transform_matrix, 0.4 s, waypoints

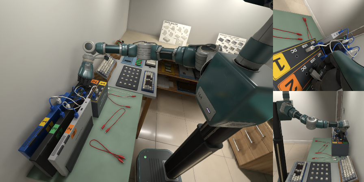R 638 -269 165, 23 7 -97, -18 98 3, 11, tips 15 29 124, 15 65 125, 7 44 74, -10 40 66, -22 39 60. Base. Camera 440 328 716, -14 -72 -68, -99 4 16
matrix: -0.956 -0.182 0.230 0.638 -0.171 0.983 0.068 -0.269 -0.238 0.026 -0.971 0.165; gripper: 0.011; thumb: 0.015 0.029 0.124; index: 0.015 0.065 0.125; middle: 0.007 0.044 0.074; ring: -0.010 0.040 0.066; little: -0.022 0.039 0.060
base: 0.000 0.000 0.000

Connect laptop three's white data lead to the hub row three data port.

matrix: -0.976 -0.087 0.201 0.641 -0.075 0.995 0.062 -0.269 -0.205 0.045 -0.978 0.163; gripper: 0.012; thumb: 0.016 0.027 0.125; index: 0.015 0.066 0.125; little: -0.021 0.039 0.059
